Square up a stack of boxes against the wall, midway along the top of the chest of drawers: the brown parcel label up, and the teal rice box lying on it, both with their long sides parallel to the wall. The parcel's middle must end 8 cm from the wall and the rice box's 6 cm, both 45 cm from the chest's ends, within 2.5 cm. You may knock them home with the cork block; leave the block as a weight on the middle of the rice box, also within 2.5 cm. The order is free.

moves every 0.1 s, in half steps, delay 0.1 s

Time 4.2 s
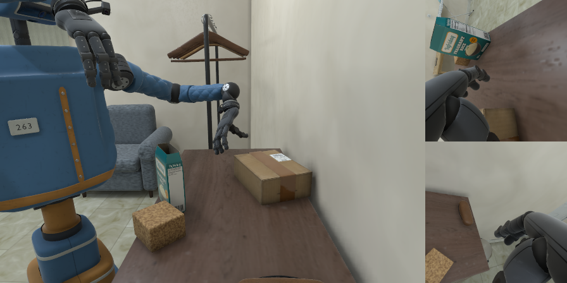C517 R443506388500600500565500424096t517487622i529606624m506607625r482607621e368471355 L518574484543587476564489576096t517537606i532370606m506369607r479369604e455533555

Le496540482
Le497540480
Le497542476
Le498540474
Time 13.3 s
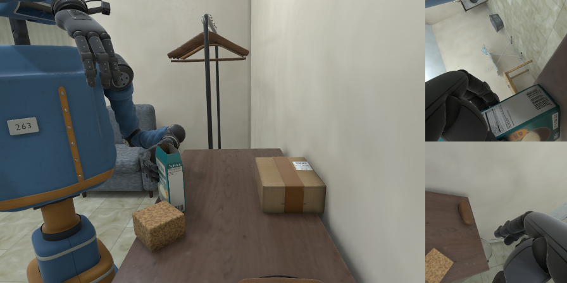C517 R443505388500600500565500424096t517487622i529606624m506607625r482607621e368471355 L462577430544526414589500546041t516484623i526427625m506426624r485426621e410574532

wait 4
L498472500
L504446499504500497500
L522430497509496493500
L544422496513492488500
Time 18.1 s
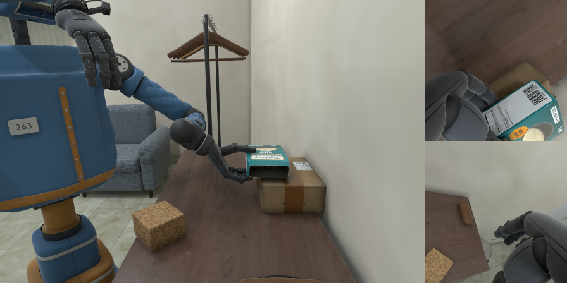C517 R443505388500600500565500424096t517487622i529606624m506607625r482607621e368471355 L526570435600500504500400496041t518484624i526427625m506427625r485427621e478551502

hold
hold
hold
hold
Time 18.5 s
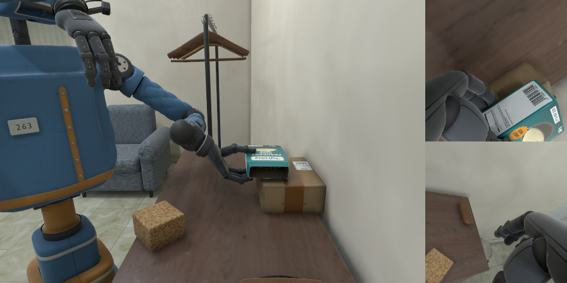C517 R443505388500600500565500424096t517487622i529606624m506607625r482607621e368471355 L526570435600500505500400496041t518484624i526427625m506427625r485427621e478551502

hold
hold
hold
hold
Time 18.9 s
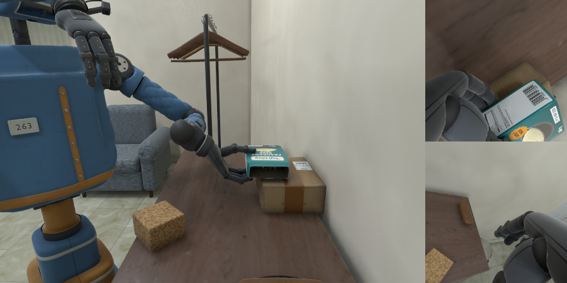C517 R443505388500600500565500424096t517487622i529606624m506607625r482607621e368471355 L526570435600500505500400496041t518484624i526427625m506427625r485427621e478551502

hold
hold
hold
hold
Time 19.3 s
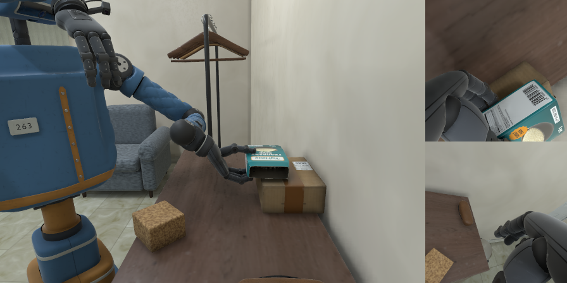C517 R443505388500600500565500424096t517487622i529606624m506607625r482607621e368471355 L526570435600500505500400496041t518484624i526427625m506427625r485427621e478551502

hold
hold
hold
hold
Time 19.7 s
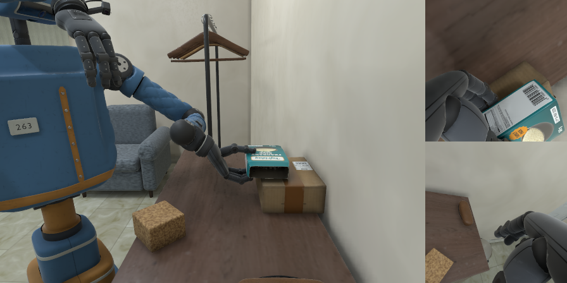C517 R443505388500600500565500424096t517487622i529606624m506607625r482607621e368471355 L526570435600500505500400496041t518484624i526427625m506427625r485427621e478551502

hold
hold
hold
hold
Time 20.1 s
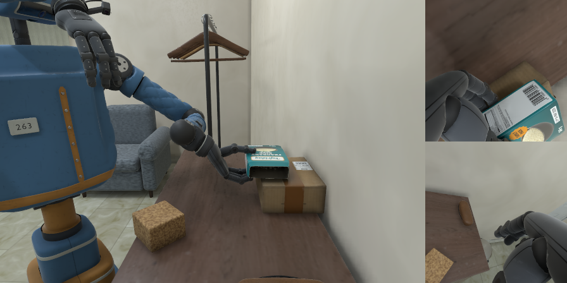C517 R443505388500600500565500424096t517487622i529606624m506607625r482607621e368471355 L526570435600500505500400496041t518484624i526427625m506427625r485427621e478551502

hold
hold
hold
hold
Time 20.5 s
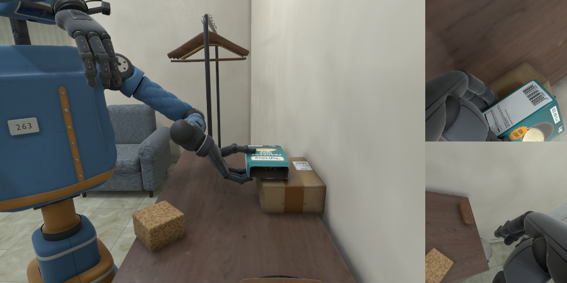C517 R443505388500600500565500424096t517487622i529606624m506607625r482607621e368471355 L526570435600500505500400496041t518484624i526427625m506427625r485427621e478551502

hold
hold
hold
hold
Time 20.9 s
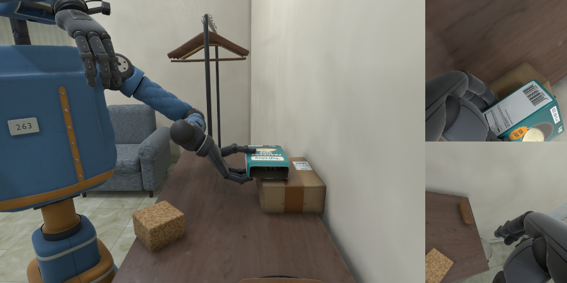C517 R443505388500600500565500424096t517487622i529606624m506607625r482607621e368471355 L526570435600500505500400496041t518484624i526427625m506427625r485427621e478551502

hold
hold
hold
hold
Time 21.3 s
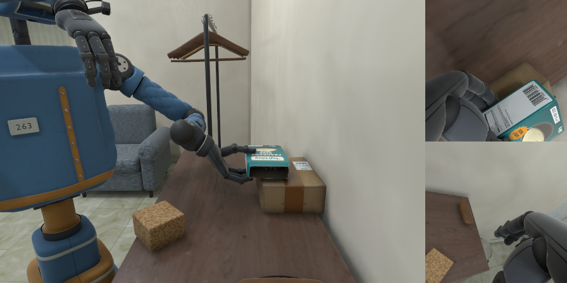C517 R443505388500600500565500424096t517487622i529606624m506607625r482607621e368471355 L526570435600500505500400496041t518484624i526427625m506427625r485427621e478551502

hold
hold
hold
hold
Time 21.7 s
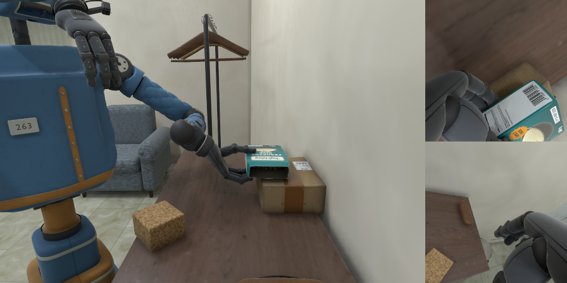C517 R443505388500600500565500424096t517487622i529606624m506607625r482607621e368471355 L526570435600500505500400496041t518484624i526427625m506427625r485427621e478551502

hold
hold
hold
hold
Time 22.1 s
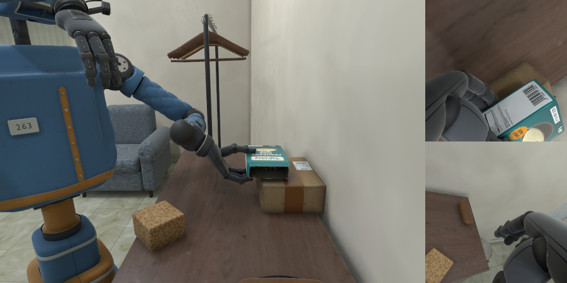C517 R443505388500600500565500424096t517487622i529606624m506607625r482607621e368471355 L526570435600500505500400496041t518484624i526427625m506427625r485427621e478551502

hold
hold
hold
hold
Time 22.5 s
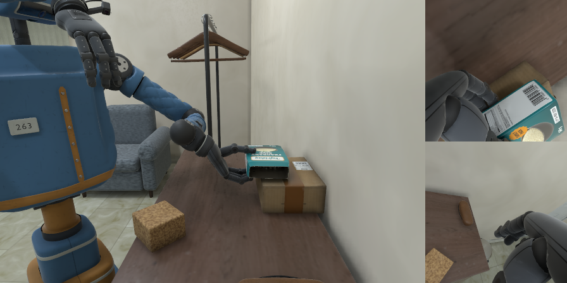C517 R443505388500600500565500424096t517487622i529606624m506607625r482607621e368471355 L526570435600500505500400496041t518484624i526427625m506427625r485427621e478551502

hold
hold
hold
hold
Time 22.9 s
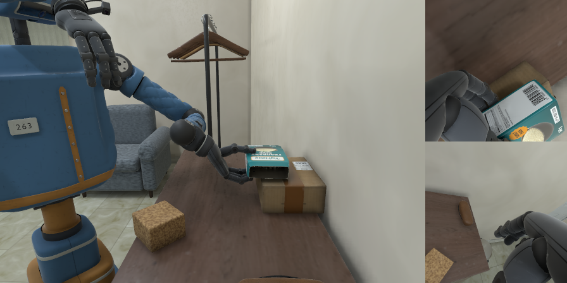C517 R443505388500600500565500424096t517487622i529606624m506607625r482607621e368471355 L526570435600500505500400496041t518484624i526427625m506427625r485427621e478551502

hold
hold
hold
hold
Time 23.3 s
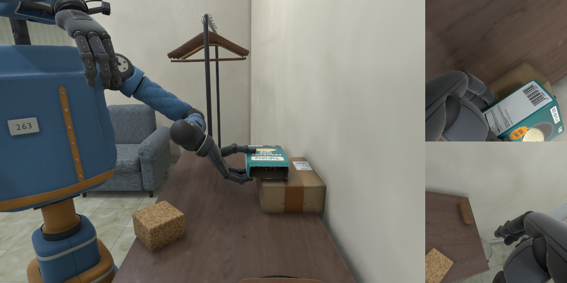C517 R443505388500600500565500424096t517487622i529606624m506607625r482607621e368471355 L526570435600500505500400496041t518484624i526427625m506427625r485427621e478551502

hold
hold
hold
hold
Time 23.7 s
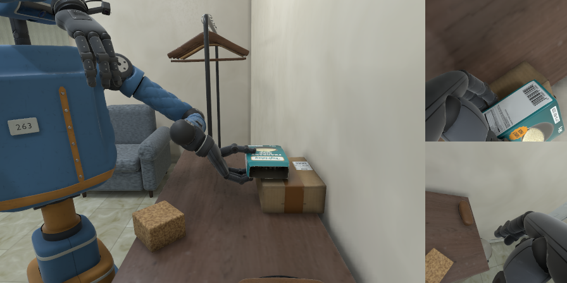C517 R443505388500600500565500424096t517487622i529606624m506607625r482607621e368471355 L526570435600500505500400496041t518484624i526427625m506427625r485427621e478551502

hold
hold
hold
hold
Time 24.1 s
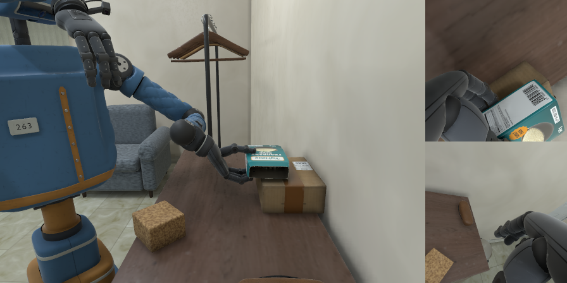C517 R443505388500600500565500424096t517487622i529606624m506607625r482607621e368471355 L526570435600500505500400496041t518484624i526427625m506427625r485427621e478551502

hold
hold
hold
hold
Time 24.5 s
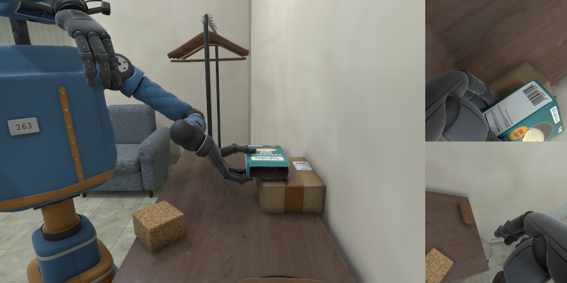C517 R443505388500600500565500424096t517487622i529606624m506607625r482607621e368471355 L526570435600500505500400496041t518484624i526427625m506427625r485427621e478551502

hold
hold
hold
hold
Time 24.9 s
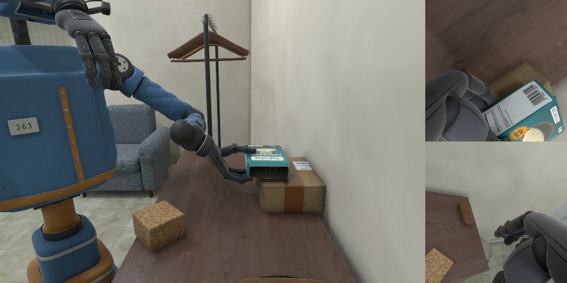C517 R443505388500600500565500424096t517487622i529606624m506607625r482607621e368471355 L526570435600500505500400496041t518484624i526427625m506427625r485427621e478551502

hold
hold
hold
hold
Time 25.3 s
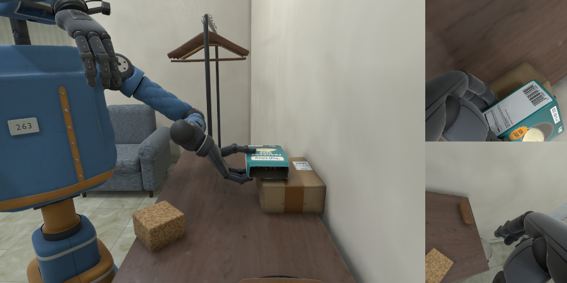C517 R443505388500600500565500424096t517487622i529606624m506607625r482607621e368471355 L526570435600500505500400496041t518484624i526427625m506427625r485427621e478551502

hold
hold
hold
L496496501500500500500t502459487i498526493m500515496r500504500
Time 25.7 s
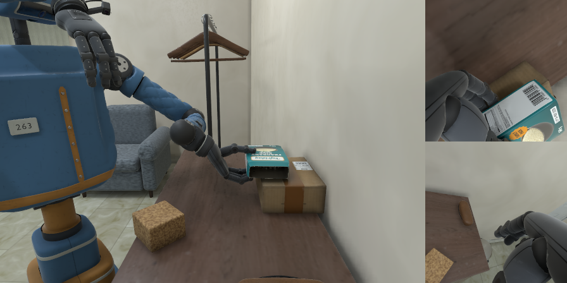C517 R443505388500600500565500424096t517487622i529606624m506607625r482607621e368471355 L526570435600500505500400496041t518484624i526427625m506427625r485427621e478551502

Lt500478497i499509499m500500499r499491501
L494496501t499514500i502478499m500479500r497471500
Lt499534495i504461493m500464496r497463496
L494498501t499543491i504463491m500468496r498476496
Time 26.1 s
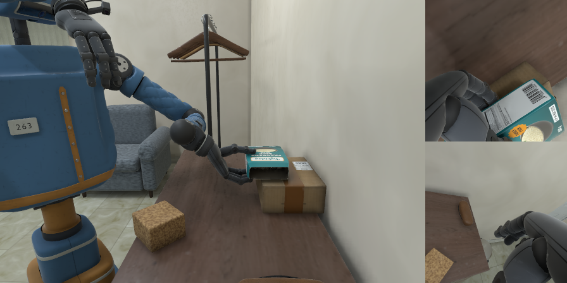C517 R442505388500600500565500424096t517487622i529606624m506607625r482607621e368471355 L526570435600500505500400496057t518487624i527414626m506414626r483407622e478551502

L490498501t500526492i502479493m500479495r498484495
L474498502t500510496m500490497
L456498502i500499500m500495498
L439492498498500502500t500501500
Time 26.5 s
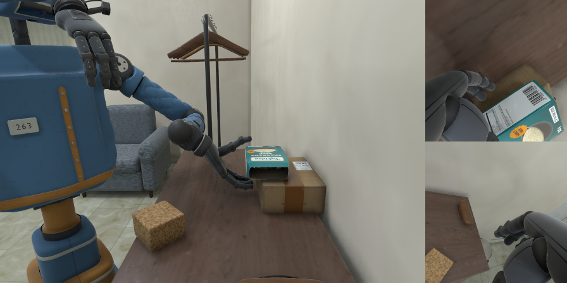C517 R443506388500600500565500424096t517487622i529606624m506607625r482607621e368471355 L523570435600500505500400496096t517521617i530385618m506386621r481386617e478552502

L434482491493500509500
L455458464483498523500
L483432434471496538500
L501420421466494545500e525470416
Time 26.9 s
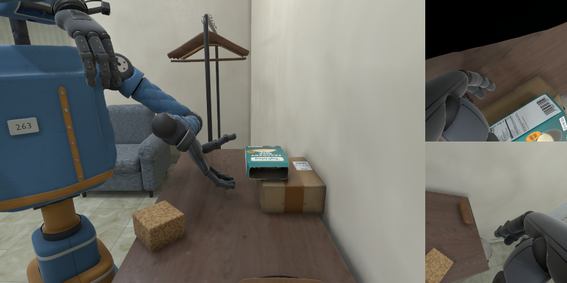C517 R442505388500600500565500424096t517487622i529606624m506607625r482607621e368471355 L512567432600509504509400502096t517522617i530385618m506384620r481384616e477554498

L503422421466494545500e532452421
L494428426466496545500e523454430
L479440432466496545500e517458445
L461458439464496545500e516462468
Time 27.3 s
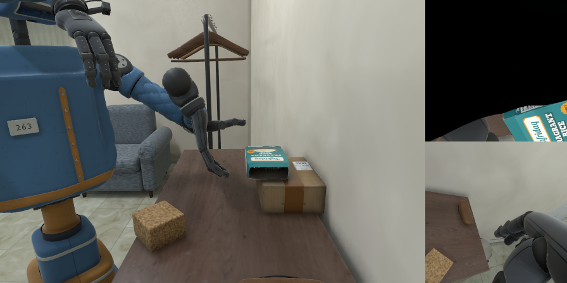C517 R443506388500600500565500424096t517487622i529606624m506607625r482607621e368471355 L511552414590543502541413528096t517522617i530385618m506384620r481384616e482547481

L444476445464496545500e514470488
L423498456466496545500e512482511
L405518467468496543500e501504524
L394532474469496541500e483536523
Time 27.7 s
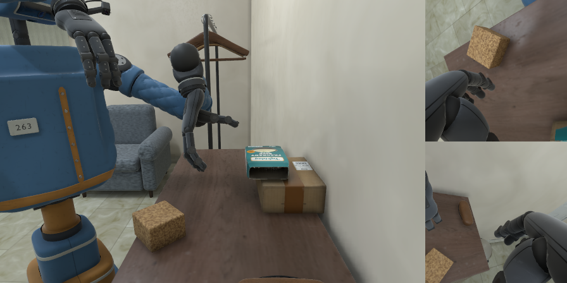C517 R443506388500600500565500424096t517487622i529606624m506607625r482607621e368471355 L499548402570570489565442549096t517522617i530385618m506384620r481384616e485540477

L390542477471498538500
L388544479471498538500
L392544480473498538500
L410550480476498532500
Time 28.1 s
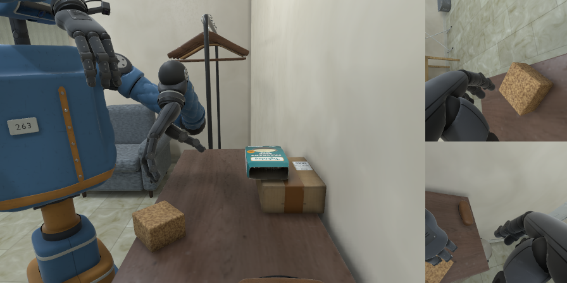C517 R442505388500600500565500424096t517487622i529606624m506607625r482607621e368471355 L475557395547584473576477560096t517522617i530385618m506384620r481384616e479551482

L435554481481498523500
L464550487490498514500
L489540491
L499522496
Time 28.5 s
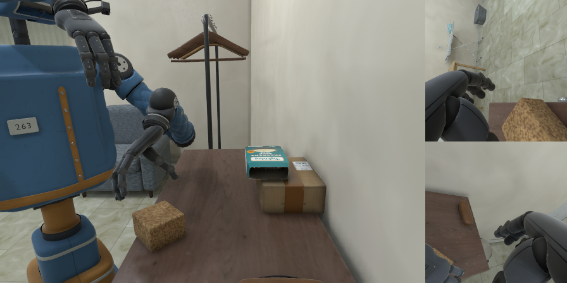C517 R442505388500600500565500424096t517487622i529606624m506607625r482607621e368471355 L460568391532587462577499563096t517522617i530385618m506384620r481384616e469562487

hold
hold
hold
L500514498
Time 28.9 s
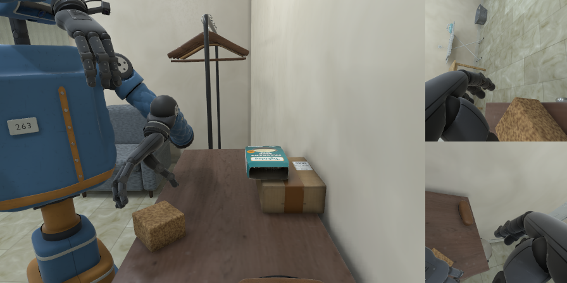C517 R442505388500600500565500424096t517487622i529606624m506607625r482607621e368471355 L460571390532587462577500563096t517522617i530385618m506384620r481384616e468563488

L503532495
L505540493
L503538494498502500500e484516504
L503536494
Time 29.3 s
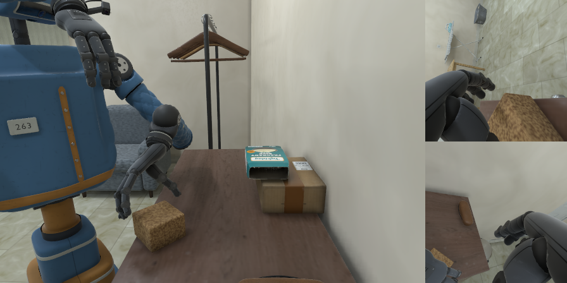C517 R442505388500600500565500424096t517487622i529606624m506607625r482607621e368471355 L462578389532587462578500563096t517522617i530385618m506384620r481384616e467565490

L501530494500500500500
L499514496
L498504500
hold
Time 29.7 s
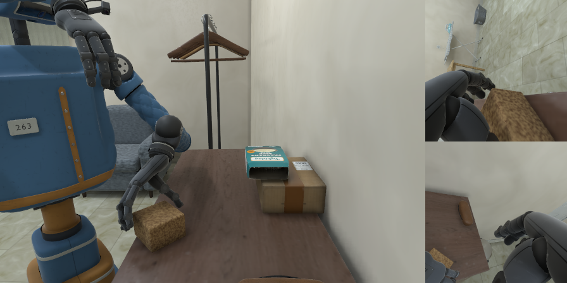C517 R442505388500600500565500424096t517487622i529606624m506607625r482607621e368471355 L462584388531587461578500563096t517522617i530385618m506384620r481384616e465567490

hold
L498496500t500498501i500503502m500504502r500503502
Lt500496502i499506503m500506503r501505503
Li499506503r501505503
Li499505503m500505503r501505503
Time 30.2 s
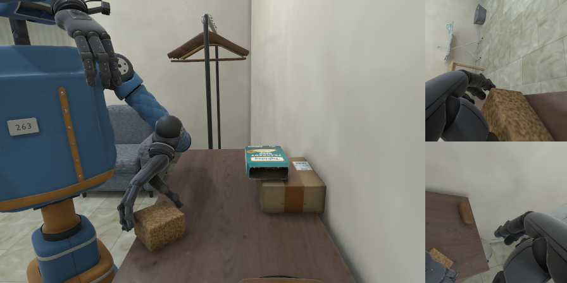C517 R442505388500600500565500424096t517487622i529606624m506607625r482607621e368471355 L463584388531587461578500563096t517520618i530389620m506388622r482388618e465567490

Li500503502m500505502r501505502
Lt500496502i499505502m500505501r501505501
Lt500496503i499505502m500505501r500505501
Lt500495502m500505500r501506500
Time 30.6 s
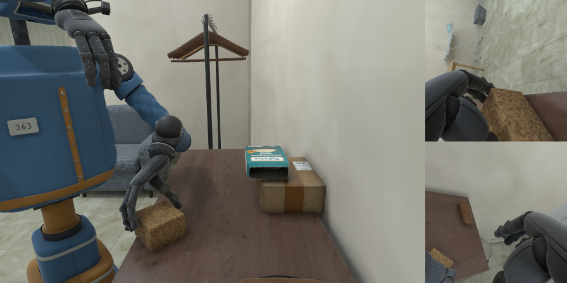C517 R442505388500600500565500424096t517487622i529606624m506607625r482607621e368471355 L463584388531587461578500563096t517517619i529393623m506394624r482394621e465567490

Lt499494502m500506500r500505500
Lt500498501i500497499m500505500r500505500
Lt500513493m500506500r500505500
Lt500514493m500506500r500505500
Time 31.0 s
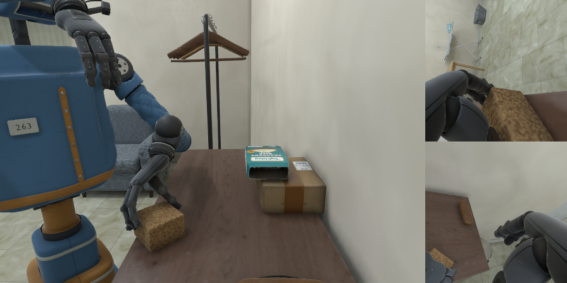C517 R442505388500600500565500424096t517487622i529606624m506607625r482607621e368471355 L463584388531587461578500563096t517516621i529393623m506400624r483400621e465567490

Lm500505500r500505500
Lt500501499i500504501m500501500r500500501
Lt500490505i499509503m500503500r500499500
Lt500481509i499514504m500506500
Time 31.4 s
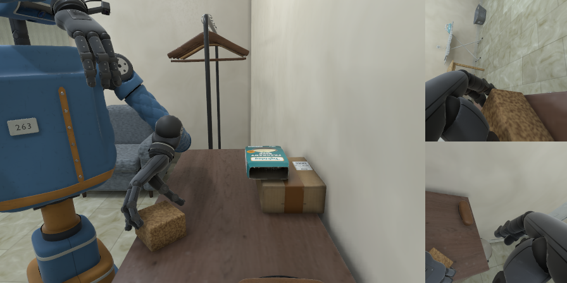C517 R442505388500600500565500424096t517487622i529606624m506607625r482607621e368471355 L462584388531587461578500563096t516528614i529393623m506405624r483406621e465567490

Lt500480508i499513503m500507500
Lt500484506i499512503m500508500r500501500
Lt501475504i499518500m500516498r501506500
Lm500516499r501510500
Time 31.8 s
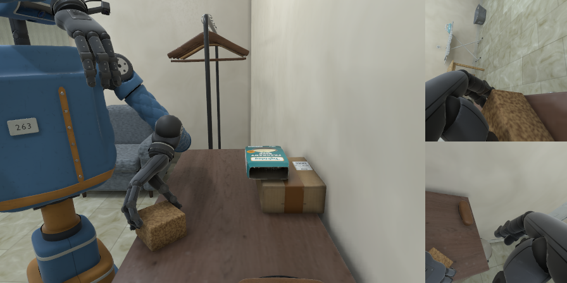C517 R442505388500600500565500424096t517487622i529606624m506607625r482607621e368471355 L462584388531587461578500563094t516516621i528403626m506408625r483405621e465567490

hold
Lm500517498r500504500
Li499512501m500518498r500504500
L496494501t500484502r500505500
L498472502500498500500
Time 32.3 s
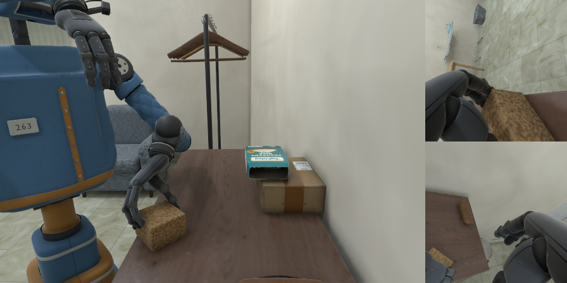C517 R442505388500600500565500424096t517487622i529606624m506607625r482607621e368471355 L463584388532587461578500563085t517509622i528408625m506408625r484410621e465567490

L503448508500496500500
L518430528498486500500
L533428550500474500500
L550442572500462500500t498485502i500513501r500504500
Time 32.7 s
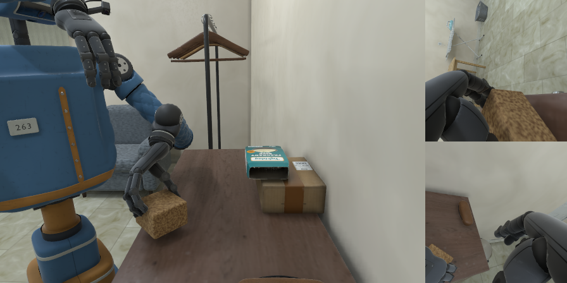C517 R442505388500600500565500424096t517487622i529606624m506607625r482607621e368471355 L466573392535586464573500569085t518510622i528407625m506408625r484412621e469563493

L560458587500454500500e506486570
L565464594500452500500e500486575
L567464594502452500500e500482575
L567466594502450500500t497485502i500513501m500518498e499478569
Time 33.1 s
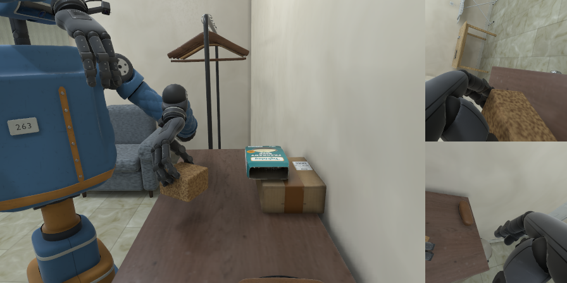C517 R442505388500600500565500424096t517487622i529606624m506607625r482607621e368471355 L480564412544587477546500589085t518510622i528408626m506409625r484413621e470559510

L567468592502450498500i500513501e497480565
L565480580502458498500t497486502i500513501e493484553
L563492562500466500500i500513501r500503501e489490540
L551506535500480500500i500513501e491498521
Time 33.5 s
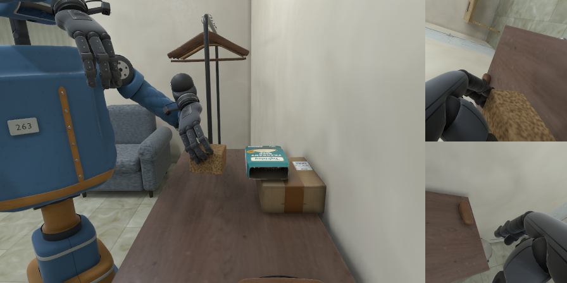C517 R443506388500600500565500424096t517487622i529606624m506607625r482607621e368471355 L493559429549587492517500599086t517510622i528408626m506409625r484413621e469556520

L536514511502492498500i500512501
L516512502i500512501r500502500
Lt498486502i500512501
L496496501i500512500
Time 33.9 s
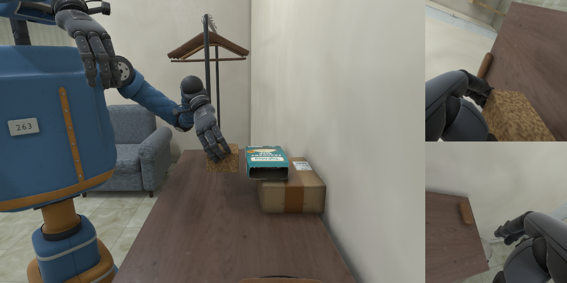C517 R443506388500600500565500424096t517487622i529606624m506607625r482607621e368471355 L502561434550587497507500600086t516510622i528408626m506409625r484414621e467556523

Li500512500
L500496500i501512500
L514498498499502496500i501512501
L530496496499504492500i501512501
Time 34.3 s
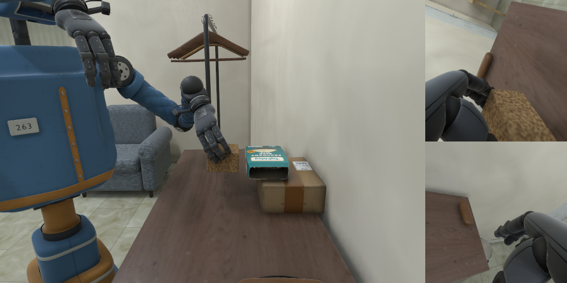C517 R442505388500600500565500424096t517487622i529606624m506607625r482607621e368471355 L502561434550586497507499600086t516510622i528408625m506409625r484414621e467556523

L544496494i501512501r499502500
L550496493499502496500i501512501r499502500
L554496495i501512501r499502500
L556496494i501512501r499502500
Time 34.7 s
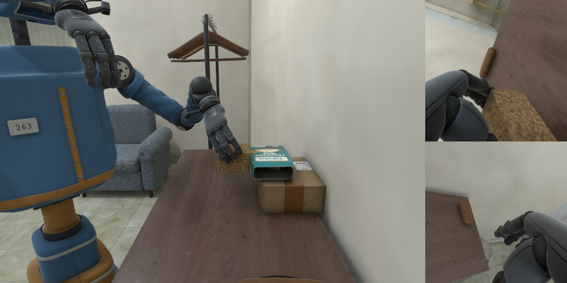C517 R442505388500600500565500424096t517487622i529606624m506607625r482607621e368471355 L511561433553585495509500600086t517510622i528408626m506409625r484414621e469554522

L550496493i501513501r499502500
L542496494i501513501r499502501
L530496498i501513501r499502501
L522496499i501512501r499502500
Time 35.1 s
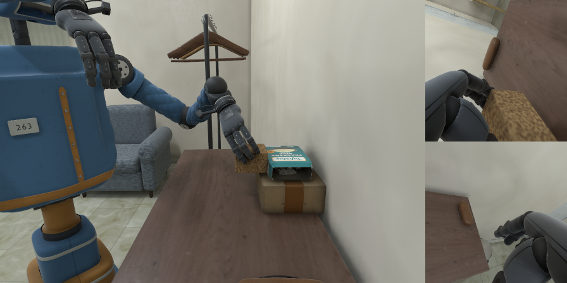C517 R443505388500600500565500424096t517487622i529606624m506607625r482607621e368471355 L523561431553584495509500600086t517511622i528408626m506409625r484414621e473552519

L518496500i501513501r499501500
L514496498i501513501r499501500
L508496499i501513501r499501500
L500496500i501513500r499501500
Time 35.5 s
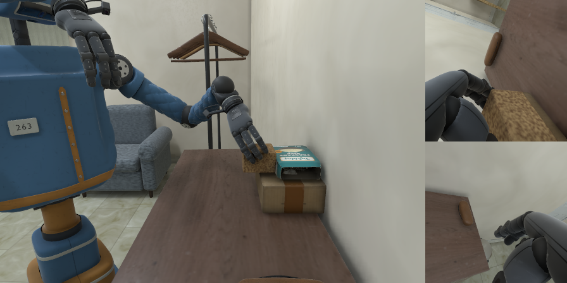C517 R443505388500600500565500424096t517487622i529606624m506607625r482607621e368471355 L528561431553584495509500600086t517511622i528408626m506409625r484414621e474551517

Li501513500r499501500
Li501512501r499501500
Li501512501r499501500
Li501512501r499501501
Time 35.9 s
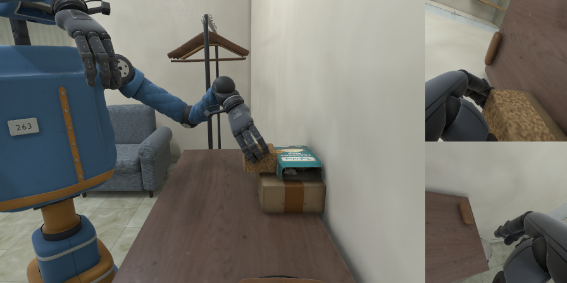C517 R443505388500600500565500424096t517487622i529606624m506607625r482607621e368471355 L528561431554584495509500600086t517510622i528408626m506409625r484414621e474551517

Li501512501r499501501
Li502512501r499501500
Li502512501r499501500
L494494501i502512501r499501500
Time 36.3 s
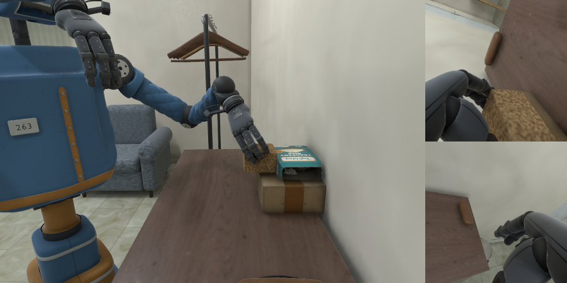C517 R443505388500600500565500424096t517487622i529606624m506607625r482607621e368471355 L528561431554584495509500600086t517510622i528408626m506409625r484414622e474551518

L482482500498500498500i502512501r499501500
L472466502i502512501r499501500
L474450502500502498500i502512501r498501500
L488438502i502512501r498501500e518482487
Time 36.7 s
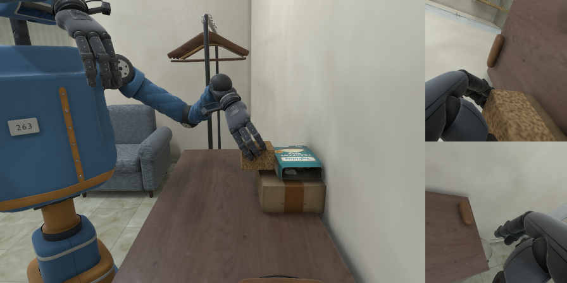C517 R443506388500600500565500424096t517487622i529606624m506607625r482607621e368471355 L525558431554584494509501600086t516510622i528408626m506409625r484414621e474551518

L506434499500500498500i502512501m500517498r498501500
L526440496i502512501r498501501
L550464497t499485502i502512501r498501501
L568488497i502512501r498501500
